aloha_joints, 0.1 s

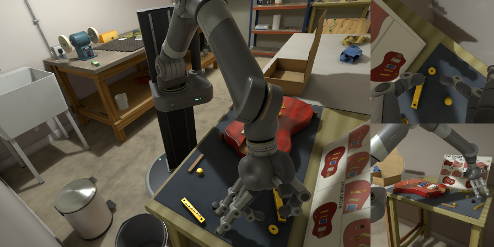R joints -16 39 -13 83 1 46 89, 775 89 911, 34 5 -94, -21 -97 -12, 32, tips 0 -29 158, 30 124 157, 0 26 160, -30 122 159. Torso joints 674. Base. Camera 995 -121 1386, -81 13 -58, 24 96 -11
[-0.274, 0.674, -0.227, 1.450, 0.024, 0.808, 1.556, 0.21, 0.000, -0.029, 0.158, 0.030, 0.124, 0.157, 0.000, 0.026, 0.160, -0.030, 0.122, 0.159, 0.674, 0.000, 0.000, 0.000]

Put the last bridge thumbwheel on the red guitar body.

[-0.275, 0.702, -0.233, 1.406, 0.002, 0.867, 1.547, 0.21, 0.000, -0.029, 0.158, 0.030, 0.124, 0.157, 0.000, 0.026, 0.160, -0.030, 0.126, 0.156, 0.674, 0.000, 0.000, 0.000]
